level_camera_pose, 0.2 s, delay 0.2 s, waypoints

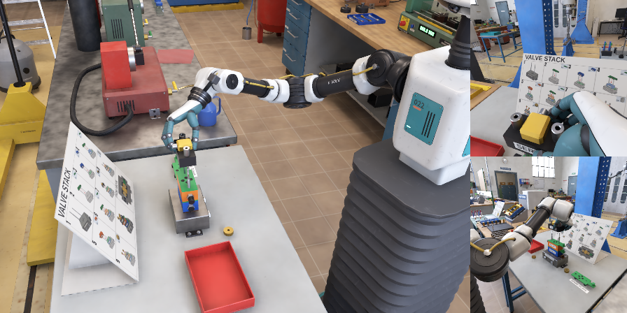R -132 658 979, 13 75 -65, -95 -10 -30, 39, tips 16 19 124, 20 74 126, 4 73 125, -13 72 122, -28 70 109. Base. Camera 1725, 1 58 82, 100 -2 0
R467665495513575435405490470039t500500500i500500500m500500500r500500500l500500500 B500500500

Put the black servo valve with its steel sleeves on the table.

R478664491525574438412491454024t506552475i500469490m500483495r501493498
